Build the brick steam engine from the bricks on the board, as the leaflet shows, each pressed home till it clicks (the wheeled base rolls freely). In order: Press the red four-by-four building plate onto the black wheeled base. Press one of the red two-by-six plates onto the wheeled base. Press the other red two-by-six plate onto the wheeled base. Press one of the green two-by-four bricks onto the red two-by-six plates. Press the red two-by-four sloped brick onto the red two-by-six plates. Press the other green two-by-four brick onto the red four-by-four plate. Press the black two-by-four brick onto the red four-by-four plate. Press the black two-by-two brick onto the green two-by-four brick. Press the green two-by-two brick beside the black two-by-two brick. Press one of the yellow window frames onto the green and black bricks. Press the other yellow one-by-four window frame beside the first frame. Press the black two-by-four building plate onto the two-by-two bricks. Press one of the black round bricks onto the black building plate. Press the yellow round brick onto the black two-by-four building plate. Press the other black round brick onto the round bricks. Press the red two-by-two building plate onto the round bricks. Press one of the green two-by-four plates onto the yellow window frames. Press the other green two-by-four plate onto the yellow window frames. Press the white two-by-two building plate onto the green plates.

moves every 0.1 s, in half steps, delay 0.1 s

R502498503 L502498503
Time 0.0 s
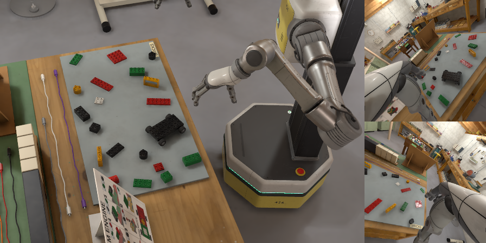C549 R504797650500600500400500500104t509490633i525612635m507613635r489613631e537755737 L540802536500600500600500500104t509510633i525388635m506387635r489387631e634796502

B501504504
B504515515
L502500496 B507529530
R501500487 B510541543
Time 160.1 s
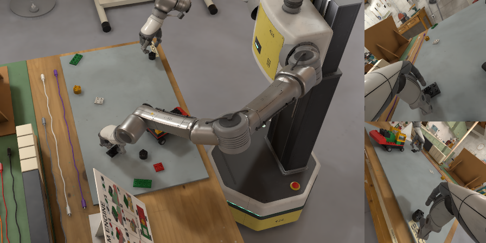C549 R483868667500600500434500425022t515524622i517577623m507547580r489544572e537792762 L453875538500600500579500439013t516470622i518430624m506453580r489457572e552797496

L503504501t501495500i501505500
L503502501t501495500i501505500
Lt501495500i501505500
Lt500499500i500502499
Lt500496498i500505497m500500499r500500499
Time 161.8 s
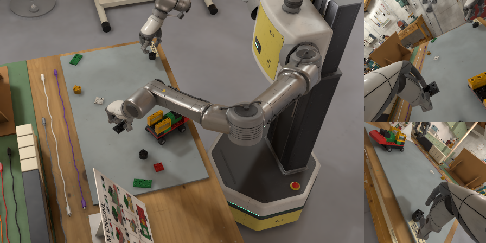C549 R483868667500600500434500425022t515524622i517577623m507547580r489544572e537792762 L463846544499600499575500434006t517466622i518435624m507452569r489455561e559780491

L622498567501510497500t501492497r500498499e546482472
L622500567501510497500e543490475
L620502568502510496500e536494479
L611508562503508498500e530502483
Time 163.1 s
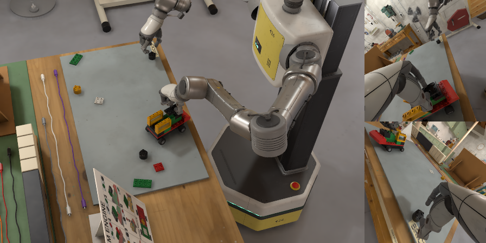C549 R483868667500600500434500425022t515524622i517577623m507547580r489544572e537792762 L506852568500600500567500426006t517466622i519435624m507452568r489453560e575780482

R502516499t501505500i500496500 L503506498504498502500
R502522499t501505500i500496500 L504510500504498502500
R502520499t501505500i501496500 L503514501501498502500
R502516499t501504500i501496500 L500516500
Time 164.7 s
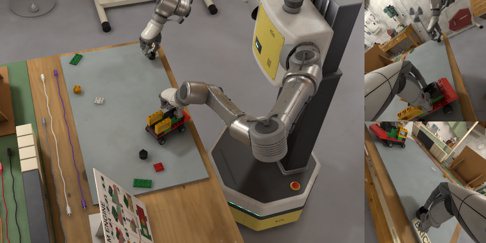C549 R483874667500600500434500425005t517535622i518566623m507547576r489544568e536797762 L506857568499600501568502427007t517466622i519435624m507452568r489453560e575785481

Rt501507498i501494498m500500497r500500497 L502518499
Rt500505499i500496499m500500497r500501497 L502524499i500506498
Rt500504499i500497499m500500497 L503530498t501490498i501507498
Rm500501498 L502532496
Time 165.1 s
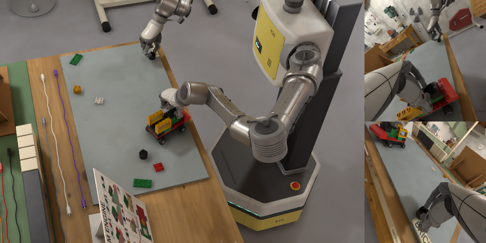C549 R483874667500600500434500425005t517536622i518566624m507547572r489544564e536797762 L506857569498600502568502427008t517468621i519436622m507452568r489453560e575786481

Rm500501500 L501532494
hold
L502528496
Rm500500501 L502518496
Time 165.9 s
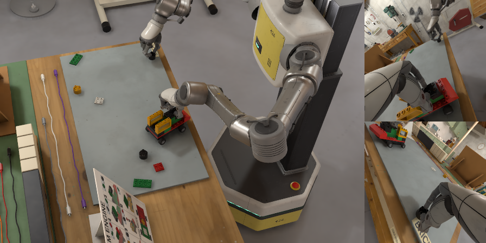C549 R483874667500600500434500425006t517535622i518566623m507548572r489545563e536797762 L506857568499600502568502427007t517467622i519436622m507452568r489453560e575786481

Rt501509497i501493497m500501498r500501498
Rt500509497
Rt500507498i501494498
Rt500507498m500500499 L502502499
Rt500508497 L502496499
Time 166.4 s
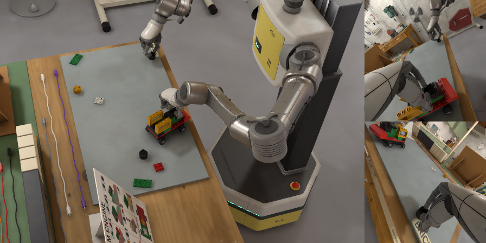C549 R483874667500600500434500425006t517535622i518566623m507549568r489547560e536797762 L506857568499600501568502427007t517467622i519436623m507452568r489453560e575785481

Rt500509497i501493497 L502494499
Rt500509497 L500494500499498498500
Rt500509497
Rt500507498i501494498 L500500500t501492497i501508496
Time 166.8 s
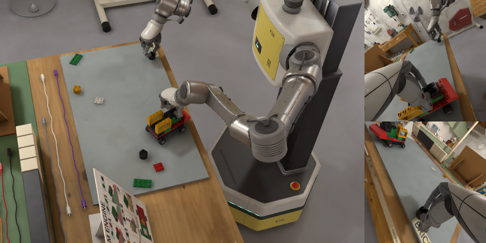C549 R483874667500600500434500425006t517536622i518566623m507549568r489547560e536797762 L506856568500600501569501427007t517466622i519435624m507452568r489453560e575785481

Rt500508497 L502504499
Rt500508497i501493497
Rt500509497 L503502501t500494499i501506498
Rt500509497 L503502501t500496499i500504498m500500501r500501501
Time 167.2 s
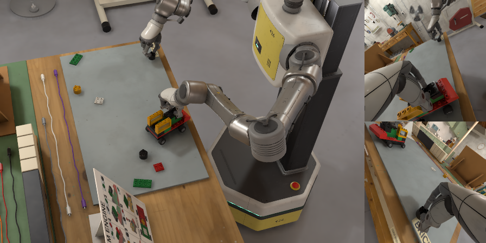C549 R483874667500600500434500425006t517535622i518566623m507549568r489547560e536797762 L505857568500600501569501428007t517466622i519435624m507452568r489453560e574785481

Rt500506498i501495498 Lt500496499m500500502r500501502
Rt500504498i500497499m500500501r500500501 Lr500501502
Rt500505498m500499503r500499502 Lt500494498i501505498
Rt500505498i501496499 Lt500494498i501506498
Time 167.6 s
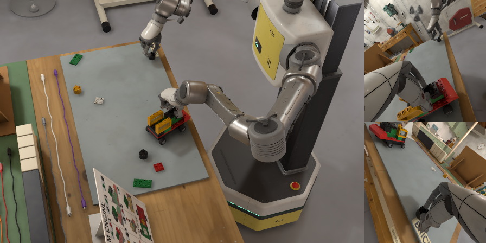C549 R483874667500600500434500425006t517535622i518566623m507549568r489547561e536797762 L506857569500600501569501428007t517466622i519436623m507452570r489454562e574785481

Rt500506498m500500501 Lt500493498i501507497m500500499r500500499
Rt500507498i501495498m500501499r500500499 L502506499t500492498i501508497
Rt500507498i501494498m500501498 L502514499t500491498m500500498r500499498
Rt500506498r500501498 L502522499t500491498
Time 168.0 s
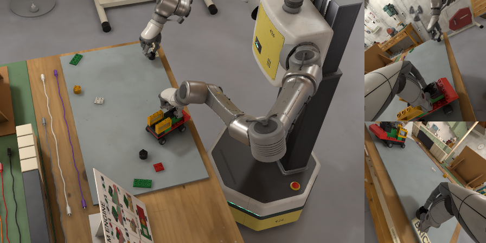C549 R483874667500600500434500425006t517536622i519566624m507549569r489546562e536797762 L505857569500600501569501428007t517467622i519436623m507452569r489454561e574786481

R502500499t500504499i500497499r500501500 L502530499t500491498e492514503
Rm500499502r500500501 L502534499e492518503
Rm500499503r500499502 L503534498
Rt500504498r500499502 L502536496
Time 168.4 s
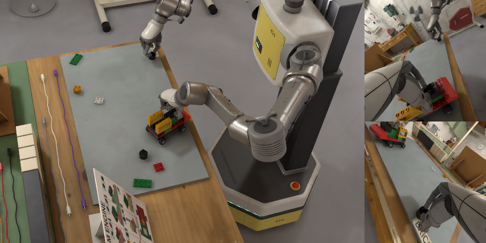C549 R483874667500600500434500425006t517536623i518567624m507548569r489546561e536797762 L505858569499600501569501428008t517468621i519436622m507452568r489453560e574786481

hold
L502528496
L503516498
Rt500505499m500500501r500500501 L503508498
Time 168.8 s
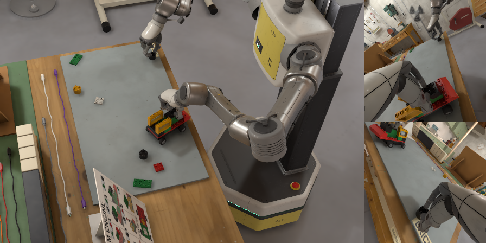C549 R483874667500600500434500425005t517535622i518566623m507548571r489545563e536797762 L505859569499600501569501428008t517468620i519436621m507452568r489453560e574786481

Rt500506498i501496499 L503500498
Rt500507498i501495499m500500499r500500499 L503498498
Rt500507497i501495498m500501497r500501498
Rt501508498i501494498r500501497
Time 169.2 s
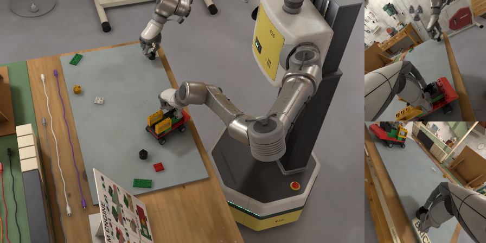C549 R483874667500600500434500425006t517535622i519566623m507548572r489545564e536797762 L505858569500600501569500428007t517467622i519436623m507452568r489453560e574785481

Rt500509497i501493497m500500498
Rt501508498i501494498
Rt500508497m500500499 L502502499
Rt500505498i500497499 L502506499
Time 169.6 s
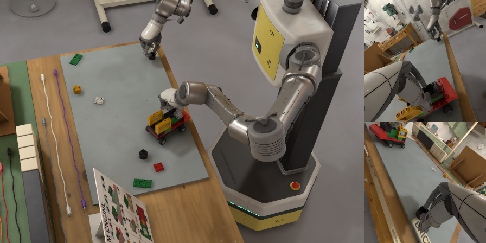C549 R483874667500600500434500425006t517535622i518566623m507548569r489546561e536797762 L505858569500600501569500427006t517466622i519436623m507452568r489453560e574785481

Rt500504498m500500501r500500501 L502508499
Rt500504499m500499502r500499502
Rt500504499m500499503
Rt500504499r500499502
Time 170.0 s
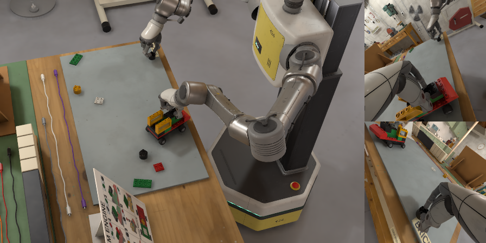C549 R483874667500600500434500425005t517536622i518566624m507548569r489546562e536797762 L505858569500600501569501428007t517466622i519436623m507452568r489453560e574785481

hold
Rt500505498 L502500499
Rt500505498
Rt500505498
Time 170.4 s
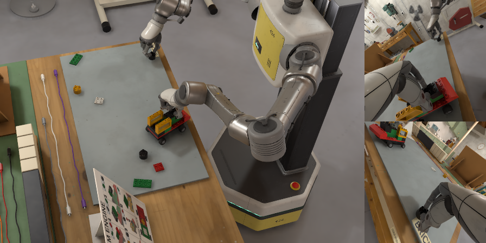C549 R483874667500600500434500425005t517535622i518566623m507547571r489545564e536797762 L505858568500600501569500428006t517466622i519436623m507452568r489453560e574785481

Rt500505498 Lt500491497
L502498499
hold
hold
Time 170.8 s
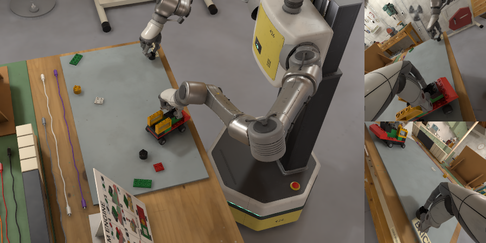C549 R483874667500600500434500425005t517535622i518566623m507547571r489545564e536797762 L505858568500600501569500428006t517466622i519436623m507452568r489453560e574785481

hold
Rt500505499 Lt500494498i501505498
Rt500506498i501496498m500500499r500500499 Lt500498499i500502499
Rt500507498i501495498m500501498r500501498 Lt500501500i500499500
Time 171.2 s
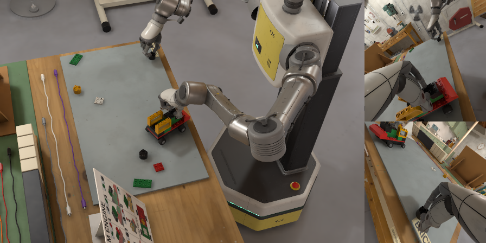C549 R483874667500600500434500425005t517535622i518566623m507547571r489545564e536797762 L505858568500600501569501428006t517466622i519436623m507452568r489453560e574785481

Rt500507498i501494498
Rt500507497m500501498r500501498 Lt500501500i500498500
Rt500508497 L503498501t500502500
Rt500507497 Lt499505500i499495500
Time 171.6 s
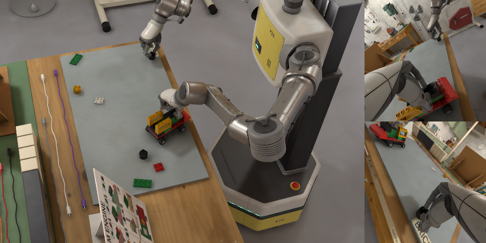C549 R483874667500600500434500425006t517535622i518566623m507549569r489546561e536797762 L505858568500600501569501428007t517466622i519436623m507452568r489453560e574785481

Rt500508498 Lt499506500i499494500
Rt500508498 Lt499507501i499494501
Rt500508498 Lt500502501i500497501m500501504r500502504
Rt500509497i501493497 L502500499500504500500t501498500m500501506r500501505
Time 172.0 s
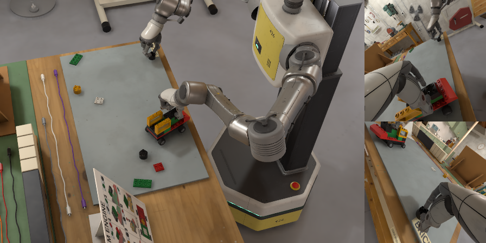C549 R483874667500600500434500425006t517536622i518566623m507549568r489546561e536797762 L505858569500600501569501428016t516472622i518430623m507452568r489453560e574785481

Rt500509497 L502504499500514500500m500500506r500501506
Rt500509497 L502508499500526500500m500500507r500501506
Rt500509497 L502506499500532500500t500498500m500500506
Rt500508497m500500499 L503506501500528500500r500501503
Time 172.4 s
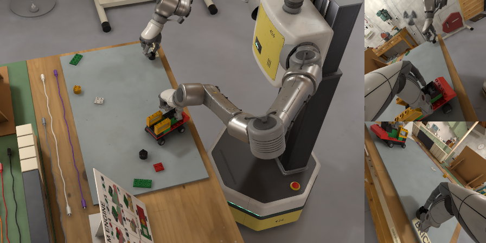C549 R483874667500600500434500425006t517536622i518566623m507549568r489546561e536797762 L506859568500600501559501419014t516471622i518429624m507453577r489456568e573783482

Rt500509497 L503500501500504500500t500497499i500503499r500501502
Rt500509497 L503500501500480500500t501494498i501507498m500500498r500500499
Rt500509497 L503500501500468500500t501493498m500500496r500500497
Rt500509497 L503500501500466500500t500494499
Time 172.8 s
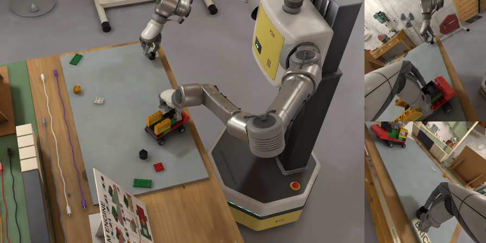C549 R483874667500600500434500425006t517536622i518566623m507549567r489546561e536797762 L505859568500600501563501422014t516471622i519430623m507453577r489456569e573783482

Rt500509497 L502502499500466500500i500504499m500500497r500500497
Rt500509497 L502502499500466500500t500493498i500505498m500500497r500500497e501526497
Rt500509497 L503502501500468500500i500506498m500500497r500500497
Rt500509497 L503502501500472500500t501493498m500500497r500499497
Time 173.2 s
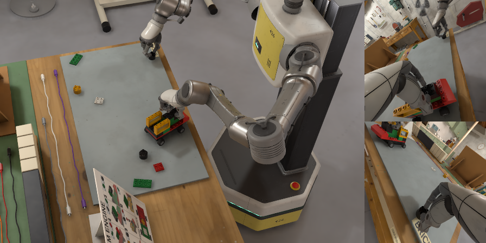C549 R483874667500600500434500425006t517536622i518566623m507549567r489546561e536797762 L505859568500600501580500439014t516471622i518430623m507453573r489456565e574789481

Rt500509497 L502502499500496500500t501493499m500500497r500499497
Rt500509497 L500502500501520502500t500492498m500500497
Rt500509497 L502502499500530500500t500492498m500499497r500499498
Rt500509497 L502500499500530500500t500495499i500504499m500499499r500499499
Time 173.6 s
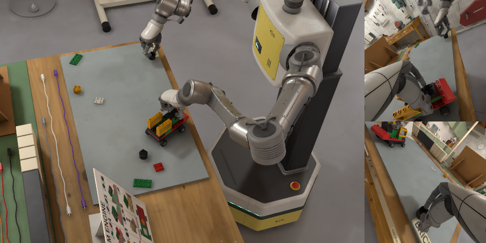C549 R483874667500600500434500425006t517536622i518566623m507549567r489546561e536797762 L506859568500600501575500434014t516471622i518431623m507452569r489455562e574787481

Rt500507497i501494498 L500496500500518500500t500494499i501505498m500500501r500499500
Rt500508497i501493498 L500490500t500493499m500500501
Rt500509497 L503488501t500492498i501506498
Rt500509497 L503490501t500493498m500499499r500500499
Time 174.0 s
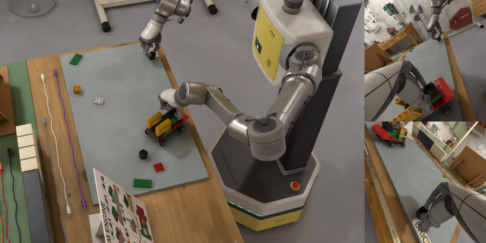C549 R483874667500600500434500425006t517536622i518566624m507549567r489546561e536797762 L505858568500600501569500428014t516471622i518430623m507452569r489454562e574784481

Rt500509497 L502494499t501494498i501505498
Rt500509497 Lt500495499
Rt500509497 Lt500495499i500504499m500501501r500500501
Rt500509496 Lt500496499i500503499m500501502r500500502
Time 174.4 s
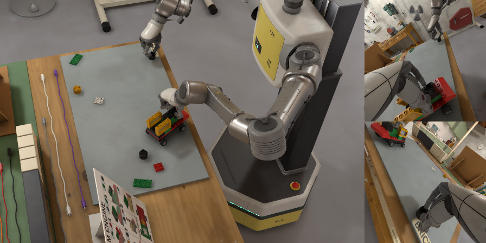C549 R483874667500600500434500425006t517536622i518566624m507549567r489546561e536797762 L505857568500600501569500428014t516471623i518430624m507451569r489454561e574783481

Rt500509496 Lm500501503r500501503
Rt500509497 L503504501t500497499i500502500m500501503r500501503
Rt500509497 L503512501t500498499i500501500m500500503r500501503
Rt500509497 L502510499t500498499m500500503r500501503
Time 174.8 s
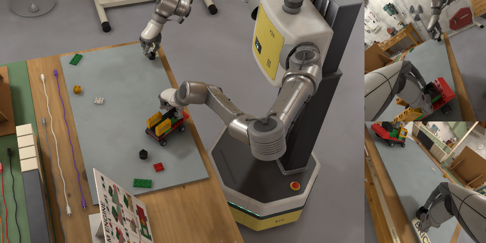C549 R483874667500600500434500425006t517536622i518566624m507549567r489546561e536797762 L505858568500600501569501428014t516471623i518430624m507453572r489455564e574784481

Rt500509497 L502504499t500498499m500500503r500501503
Rt500509497 Lt500496499
Rt500509497 Lt500495499i500502500
Rt500509497 Lt500494498i500503499m500500499r500499498
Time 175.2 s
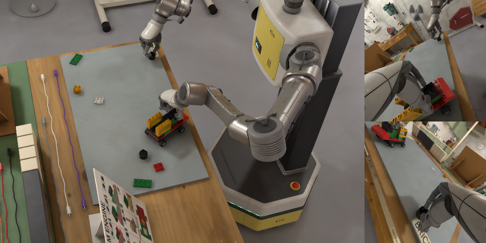C549 R483874667500600500434500425006t517536622i518566624m507549567r489546561e536797762 L505859568500600501569501428014t516472622i518431623m507453575r489456568e574785481

Rt500509497 Lt500494498m500500498
Rt500509497 L501502502500502500500t500494498m500500497r500499497
Rt500509497 L503502501500512500500t500493498
Rt500509497 L503502501500524500500t501492498i501504499m500499497r500499497
Rt500509497 L500502500500532500500t501490498i501506498
Rt500509497 L500502500500532500500t500490498i501507498m500499497r500499497e482462516
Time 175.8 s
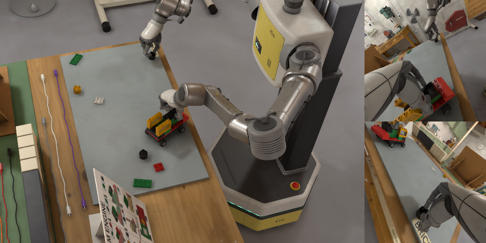C549 R483874667500600500434500425006t517536623i518566624m507549567r489546561e536797762 L506859568500600501563501422015t516472622i518431623m507452572r489455564e573783482

Rt500509496 L502502499500512500500t500490498
Rt500509496 L503502501499486498500t500494498i500504499m500500499
Rt500509496 L503502501499472498500t500494498m500501501r500501502
Rt500509497 L503502501500468500500t500493498i501504499m500501502
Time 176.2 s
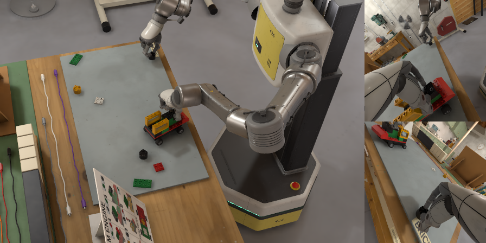C549 R483874667500600500434500425006t517536622i518566624m507549567r489546561e536797762 L505859568500600501557501418015t516472622i518431623m507452569r489454561e572779483

Rt500509497 L503502501500466500500t500492498i501505499m500500501r500500501
Rt500509497 L503502501500466500500t500492498i501506498m500499499
Rt500509497 L503502501500466500500t500492498m500499498r500499498
Rt500509497 L503500501501468502500t500494499i500505499m500500499r500500499
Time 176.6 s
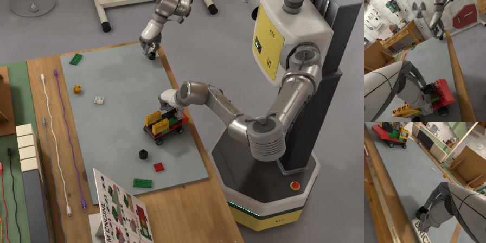C549 R483874667500600500434500425006t517536622i518566624m507549567r489546561e536797762 L505859568500600501575500433014t516471622i518430624m507452570r489454562e574786481

Rt500509497 L503500501501488502500
Rt500509497 L501500502500514500500t500494499m500501502r500501501
Rt500509497 L500502500498528501500t500494499e494470506
Rt500509497 L502502499498532501500t500496499i501503499m500500501
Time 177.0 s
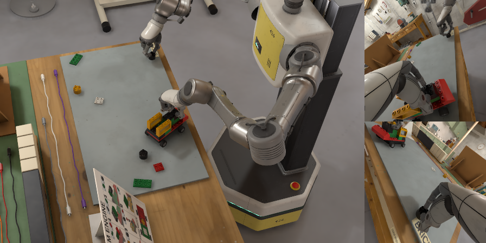C549 R483874667500600500434500425006t517536622i518566624m507549567r489546561e536797762 L506859568500600501580500439014t516471622i518430624m507452569r489454562e574788481

Rt500509497 L502496499500522500500t500496499i501502499m500500501r500500501
Rt500509497 L500492500t500497499i501501499m500500502r500500502
Rt500509496 L502490499t500497499i500501499m500500503r500501503
Rt500509496 L503488501t500497499m500500503r500501503
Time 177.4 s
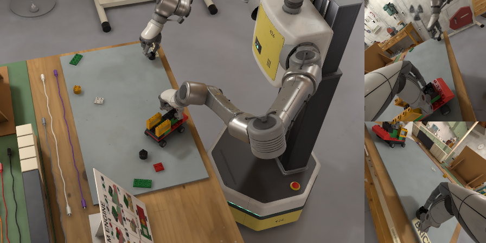C549 R483874667500600500434500425006t517536623i518566624m507549567r489546561e536797762 L505858568500600501569500428014t516471622i518430624m507452572r489455563e573782482

Rt500509497 Lt500495499i500504499
Rt499509497 Lt500493498i501506498m500500499r500499499
Rt499509497 Lt500493498m500500497r500499497
Rt499509497 Lt500494498m500500497
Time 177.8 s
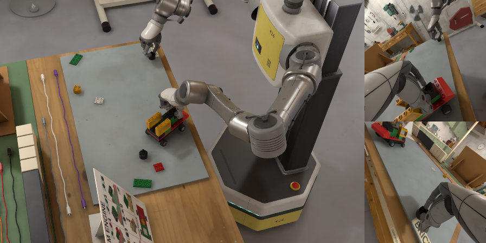C549 R483874667500600500434500425006t517536622i518566624m507549567r489546561e536797762 L505857568500600501569501428014t516471622i518430624m507452574r489455565e574782482

Rt499509497 Lt500495498i500505499m500500497r500499497
Rt499509497 L502504499t500495498i500504499r500499499
Rt499509497 L502512499t500495498
Rt499509497 L502512499t500496499i501503499m500500501r500501501
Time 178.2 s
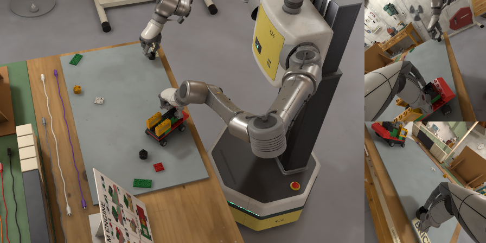C549 R483874667500600500434500425006t517536623i518566624m507549567r489546561e536797762 L505858568500600501569501428014t516471622i518430624m507452570r489454562e573783482

Rt499509497 Lt500496499r500501501
Rt499509497 Lt500493498i501504499m500500502r500501501
Rt499509497 L501502502t500491498i500506499m500500499r500500499
Rt499509497 Lt500490497m500499498r500499498
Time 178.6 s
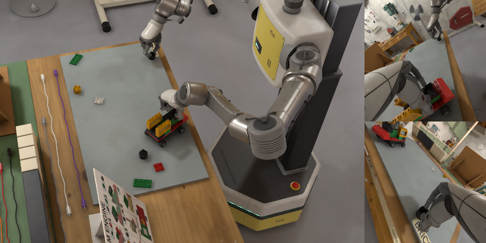C549 R483874667500600500434500425006t517536623i518566624m507549567r489546561e536797762 L506859568500600501569501428014t516472622i518431623m507452571r489455563e574783482

Rt499509497 Lt500491498i501506498
Rt499509497 L501502502500502500500t500492498i501504498m500499498
Rt499509496 L502504499500516500500t500492498
Rt499509496 L502504499500536500500t500493498i500503499
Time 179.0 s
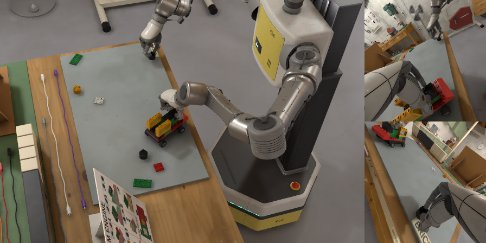C549 R483874667500600500434500425006t517536623i518566624m507549567r489546561e536797762 L506859568500600501569501428015t516472622i518431623m507451569r489454561e573783482

Rt499508497 L500502500500546500500t500491498i500504499
Rt499508497 L500502500499544498500t500491498
Rt499508497 L503502501499516498500t500493498i500503499m500501502r500500501
Rt499509497 L503502501499480498500t500493498i501504500m500501503r500501502
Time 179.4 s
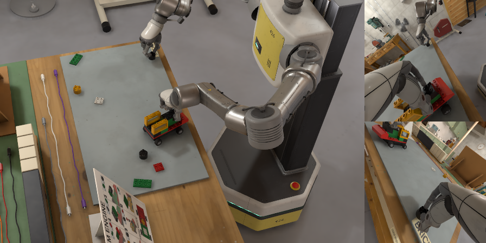C549 R483874667500600500434500425006t517536622i518566624m507549567r489546561e536797762 L505859568500600501546501411015t516472622i518431623m507451568r489454561e570775485

Rt499509497 L504502500500460500500t500493498m500501503
Rt499509497 L504502500500454500500t500493498r500501502
Rt499509496 L503502501500452500500t500493498r500500501
Rt499509497 L503502501500452500500t500493498i500506498m500500499r500499499
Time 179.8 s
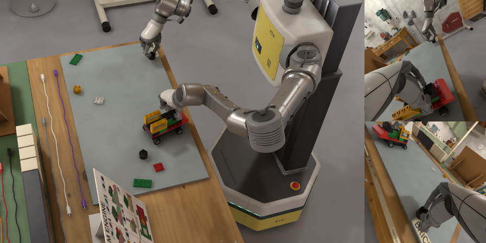C549 R483874667500600500434500425006t517536622i518566624m507549567r489546561e536797762 L505859568500600500565500424014t516471622i519430624m507452571r489455563e572779483

Rt499509497 L503500501501452502500t500494499i500504499
Rt499509497 L501500502501454502500t500495499
Rt499509497 L500502500500482500500t500495499
Rt499509497 L503502501500520500500t500496499i500502499r500501501e498480504
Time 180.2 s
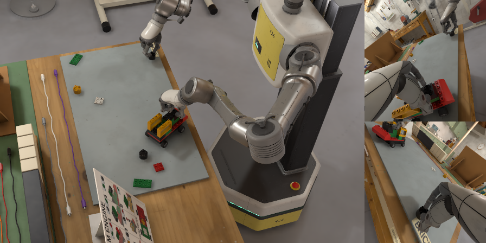C549 R483874667500600500434500425006t517536622i518566624m507549567r489546561e536797762 L505859568500600501587500450014t516471622i518430624m507452570r489454562e573788481

Rt499509497 L502502499498542501500t500497499m500500502
Rt499509497 L502502499500546500500t500497499m500500503r500501502
Rt499509497 L500496500500532500500t500496499r500501502
Rt499509496 L500490500t500493499i501504499r500500501
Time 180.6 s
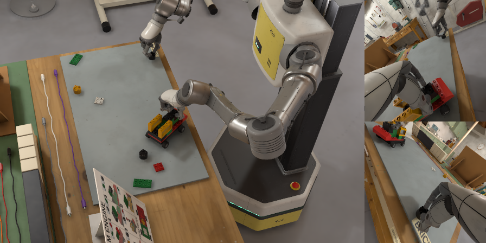C549 R483874667500600500434500425006t517536623i518566624m507549567r489546561e536797762 L506859568500600500573500432015t516472622i518430623m507452572r489455564e573782482

Rt499509496 L502488499t500492498i501505498m500500499
Rt499509496 L502490499t500494498
Rt499509497 L503494501t500493498i501506498m500500498r500499499
Rt499509497 L503496501t500493498m500500498r500499498
